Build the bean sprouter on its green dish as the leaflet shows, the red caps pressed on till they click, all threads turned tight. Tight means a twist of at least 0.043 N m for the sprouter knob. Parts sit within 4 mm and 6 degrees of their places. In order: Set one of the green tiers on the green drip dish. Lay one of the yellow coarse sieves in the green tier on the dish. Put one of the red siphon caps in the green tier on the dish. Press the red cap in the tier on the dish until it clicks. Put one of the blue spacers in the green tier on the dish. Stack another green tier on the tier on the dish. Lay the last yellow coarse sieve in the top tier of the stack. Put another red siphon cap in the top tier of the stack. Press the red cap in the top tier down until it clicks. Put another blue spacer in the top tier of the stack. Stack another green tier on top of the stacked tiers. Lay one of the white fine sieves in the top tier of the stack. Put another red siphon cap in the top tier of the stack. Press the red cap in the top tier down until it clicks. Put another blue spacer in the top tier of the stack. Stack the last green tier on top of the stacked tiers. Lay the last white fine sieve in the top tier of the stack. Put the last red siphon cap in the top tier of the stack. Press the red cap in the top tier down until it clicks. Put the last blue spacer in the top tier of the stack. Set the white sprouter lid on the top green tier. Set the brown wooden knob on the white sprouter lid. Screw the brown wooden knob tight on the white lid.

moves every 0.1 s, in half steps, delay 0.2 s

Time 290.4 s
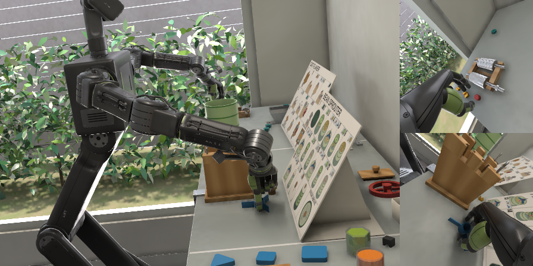C515 R524643586500600499511501599028t515517624i515577625m506543574r490540566l479539560e459572583 L508624856500600500443500418031t515476624i523430626m506431625r490460566l479461560e418559835

hold
Rt500500501
hold
Rt499500501
L498496496
L499496494
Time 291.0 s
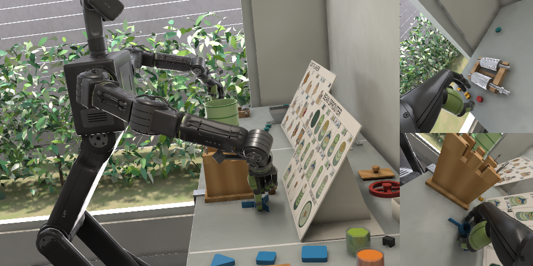C515 R524642586500600500511500599028t515517624i515577625m506543574r490540566l479539560e459572583 L508625858500600500445500417031t515476624i523430626m506431625r490460566l479461560e419559835

hold
Rt499499500
hold
hold
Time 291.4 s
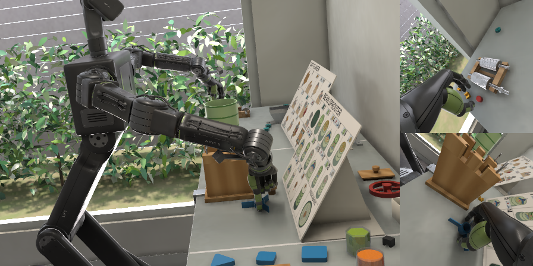C515 R524642586500600499511501599028t515517625i515577625m506543574r490540566l479539560e459572583 L508625857500600500445500417031t515476624i523430626m506431625r490460566l479461560e419559835

Lt500501500i500499500
Lt500508502i499490502m499509494
Lt500520502i497479502m499522478
Rt499499499 Lt500529499i496471498m500523462
Lt501524498i495476496m500513463
Lt500517497i496487497m500503476
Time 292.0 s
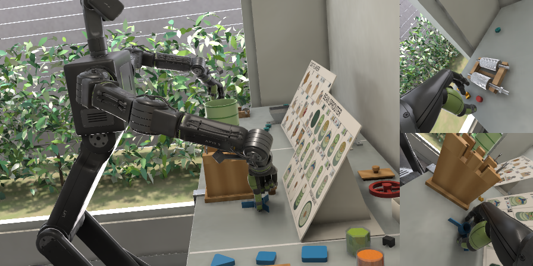C515 R524642586500600499511501599028t515517625i515577625m506543574r490540566l479539560e459572583 L508625857500600500445500417045t515490627i522413628m506448610r490460566l479461560e419559835

Rt499498500 Li496495498m501502490
Lm501501494
hold
hold
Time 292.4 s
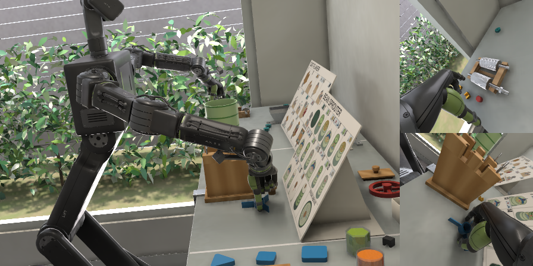C515 R524643586500600499511501599029t515516624i515577625m506543574r490540566l479539560e459572583 L508625857500600500445500417071t515511623i516395624m506456578r490460566l479461560e419559835

hold
L498500499500496500500t500488502i499512502
Rt500499501 L498504499500494500500t500484502i499518502
L498506499500492500500t500486501i500516501
L497506500500492500500t500490500i500511500
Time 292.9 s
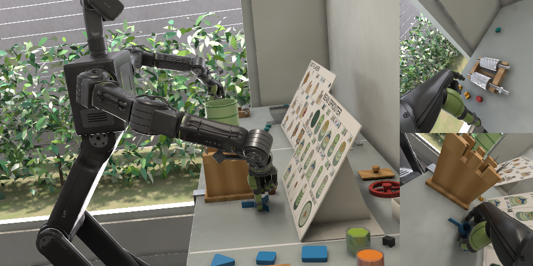C515 R524643586500600499511501599029t515516624i515577625m506543574r490540566l479539560e459572583 L508625857500600500446500416067t515509624i515398624m507456575r490460566l479461560e419559835

L497508498500494500500t500491500i500511500
L497508498500494500500t500489500i500511500
Rt499500500 L498510499500492500500t500491500i500510500
L498514499500492500500t500491500
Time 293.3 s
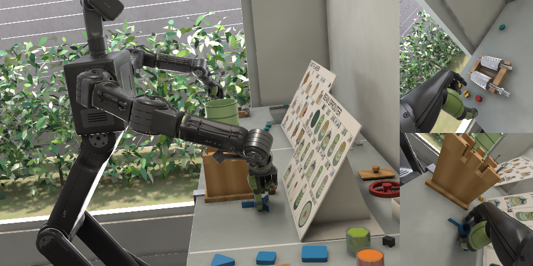C515 R524642586500600499511501599029t515516625i515577625m506543574r490540566l479539560e459572583 L508627857500600500450500413043t515494625i515416626m507456575r490460566l479461560e420559835

L497514498500492500500t500502500i500502500
L497514498501492498500t500497499i501507499m500500498r500499499l500500499
L498514499501494498500t500496500i500501500m499500500r500500501l500501500
Rt500500499 L498516499500496500500t500494499i500505499m499500500r499500500l500501500
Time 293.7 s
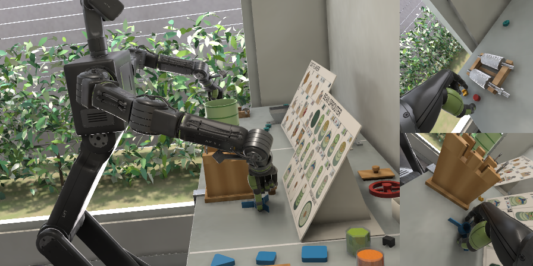C515 R524642586500600499511501599029t515516625i515577625m506543574r490540566l479539560e459572583 L507631857500600500456500410026t515483625i515427626m507456575r490460566l479461560e422560835

L498516499t500497500i500498500m500500501r500500501
L498516499i500498500
L498518499l500499500
L498518499
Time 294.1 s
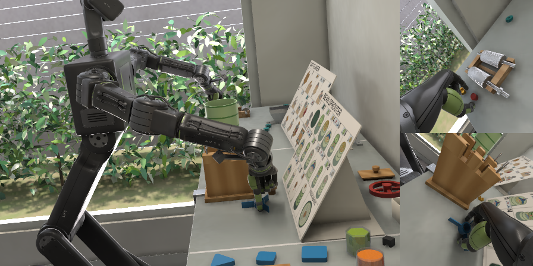C515 R524643586500600499511501599029t515516624i515578625m506543574r490540566l479539560e459572583 L507635857500600500459500409020t515479624i515431625m506456574r490460566l479461560e424560834

Rt500500501 L498514499
L498510499
L497506500
L497504500
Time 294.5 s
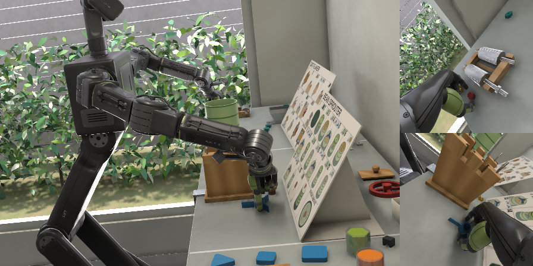C515 R524643586500600500511500599029t515516624i515577625m506543574r490540566l479539560e459572583 L508639857500600500459500409022t515479625i515428625m506456574r491460566l479461559e426561834

L498504499
L498504499
L497504498
hold
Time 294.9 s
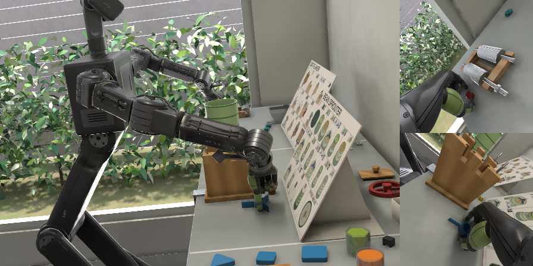C515 R524642586500600499511501599029t515516625i515577625m506543574r490540566l479539560e459572583 L507641857500600500459500409022t515479625i515428625m506456574r491460566l479461560e426561834

hold
L498504499
L498502499t500494500i500504500
L498498496
Rt501499500 L499494494i500504500
Lt500495500i500504500
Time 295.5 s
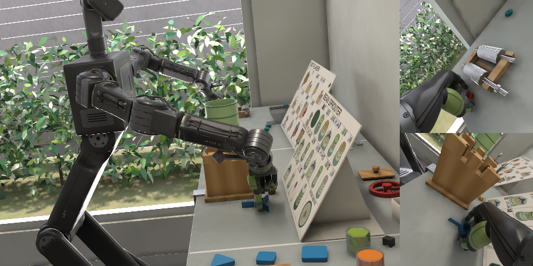C515 R524642586500600499511501599029t515517625i515577625m506543574r490540566l479539560e459572583 L508641857501600500459500409021t515478625i515428625m506456574r491460566l479461560e426561834

L498494499t500496500i500504500
Lt500496500i500504500
Lt500496500i500505500
Lt500495500i500504500
